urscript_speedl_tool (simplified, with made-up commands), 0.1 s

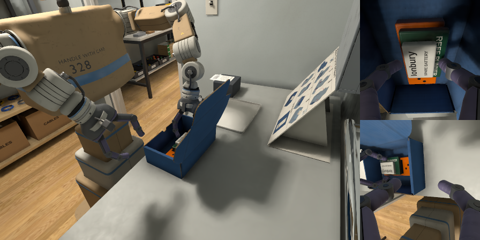R -162 359 450, 49 84 23, -58 51 -63, 54, tips 0 -36 146, 0 35 146. L -19 473 615, -18 95 -25, 82 0 -58, 54, tips 0 36 146, 0 -35 147. Base. Camera 525, -5 54 84, 100 8 0

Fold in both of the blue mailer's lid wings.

right: speedl(in_tool([0.000, 0.000, 0.000, 0.00, 0.00, 0.00]), a=5)
right: rq_move(144)
right: set_thumb([0.000, 0.000, 0.000])
right: set_index([0.000, 0.000, 0.000])
left: speedl(in_tool([-0.012, 0.004, -0.066, 0.00, 0.00, 0.00]), a=5)
left: rq_move(144)
left: set_thumb([0.000, 0.000, 0.000])
left: set_index([0.000, 0.000, 0.000])
set_base([0.000, 0.000, 0.00])
